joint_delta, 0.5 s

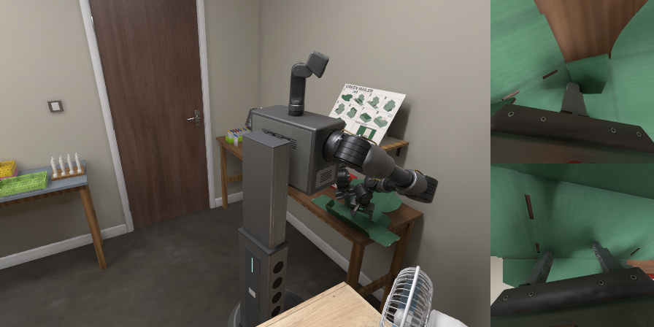R joints 58 28 -100 102 -49 -50 130, 476 -134 18, 39 12 -91, -29 96 0, 76. L joints 65 2 -104 79 -53 -36 26, 509 -30 25, 31 -17 -93, 69 -64 34, 0. Torso joints 853. Base. Camera -824 -777 928, 56 72 -41, 78 -62 -1

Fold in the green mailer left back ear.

R497499497492506505491501 L569581536672387501613501 T499 B500500500
